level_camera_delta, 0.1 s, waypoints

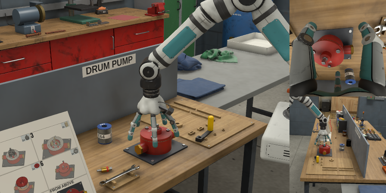R 25 674 1426, 4 100 6, -97 2 24, 158, tips 0 -90 146, 85 -28 146, 53 73 147, -53 73 146, -86 -28 147. Base. Camera 1613, 0 35 94, 100 1 0

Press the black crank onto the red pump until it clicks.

R533461519502537518485t500514500i490504500m494492500r507491500l510504500 B500500500
